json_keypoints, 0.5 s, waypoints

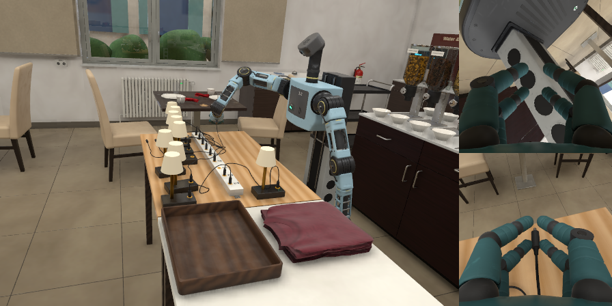R 438 -437 901, -19 -81 -55, -97 23 0, 3, tips 19 -10 131, 19 10 131, -19 12 132, -19 -12 132. L -26 223 473, -10 -77 -63, 66 -53 53, 17, tips 19 17 131, 19 -17 131, -19 -16 131, -19 17 131. Base. Camera 966 1540 1465, -29 -89 -36, -96 28 7
{"right": {"points": [460.4, -340.1, 967.8, 449.2, -440.1, 901.3, 426.4, -434.8, 901.3], "thumb": [18.6, -9.9, 130.7], "index": [18.6, 9.6, 131.1], "middle": [-18.6, 12.5, 131.9], "ring": [-18.6, -11.9, 131.9]}, "left": {"points": [-14.3, 315.3, 548.8, -13.9, 213.4, 482.7, -38.5, 233.0, 462.9], "thumb": [18.6, 16.8, 131.2], "index": [18.6, -16.6, 131.1], "middle": [-18.6, -16.4, 131.0], "ring": [-18.6, 16.7, 131.1]}, "base": [0.0, 0.0, 0.000]}

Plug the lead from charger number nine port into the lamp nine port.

{"right": {"points": [518.7, -354.9, 1040.7, 497.1, -422.3, 943.1, 475.9, -411.9, 943.4], "thumb": [18.7, -9.2, 130.4], "index": [18.6, 9.8, 131.1], "middle": [-18.6, -0.6, 126.9], "ring": [-18.6, -0.9, 126.9]}, "left": {"points": [-13.7, 315.2, 549.0, -13.2, 213.3, 482.9, -38.2, 233.1, 462.9], "thumb": [18.6, 16.4, 130.7], "index": [18.6, -17.2, 130.6], "middle": [-18.6, -16.8, 131.1], "ring": [-18.6, 16.5, 131.1]}, "base": [0.1, 0.1, -0.001]}
